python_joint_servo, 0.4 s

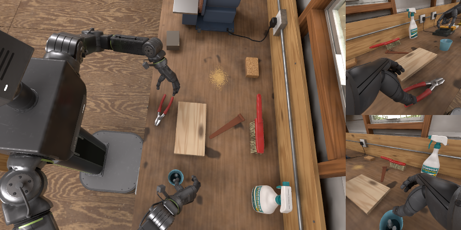R joints 68 63 -89 111 -110 25 -124, 504 -139 143, -10 61 -79, 99 16 0, 46, tips 12 10 104, 20 68 105, 5 68 105, -8 34 56, -18 33 50. L joints -15 43 11 122 73 -67 7, 390 249 106, -14 -48 -86, -96 28 0, 66, tips 13 0 104, 17 -78 106, 3 -79 105, -11 -79 102, -23 -79 90. Torso joints 816. Camera 458 -198 1020, -3 34 -94, 100 9 0
right.servo_j([1.185, 1.093, -1.561, 1.934, -1.916, 0.434, -2.164])
right.gripper.move(0.046)
right.move_thumb(0.012, 0.010, 0.104)
right.move_index(0.020, 0.068, 0.105)
right.move_middle(0.005, 0.068, 0.105)
right.move_ring(-0.008, 0.034, 0.056)
right.move_little(-0.018, 0.033, 0.050)
left.servo_j([-0.263, 0.754, 0.188, 2.130, 1.274, -1.167, 0.125])
left.gripper.move(0.066)
left.move_thumb(0.013, 0.000, 0.104)
left.move_index(0.017, -0.078, 0.106)
left.move_middle(0.003, -0.079, 0.105)
left.move_ring(-0.011, -0.079, 0.102)
left.move_little(-0.023, -0.079, 0.090)
torso.move(0.816)

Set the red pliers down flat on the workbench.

finish()
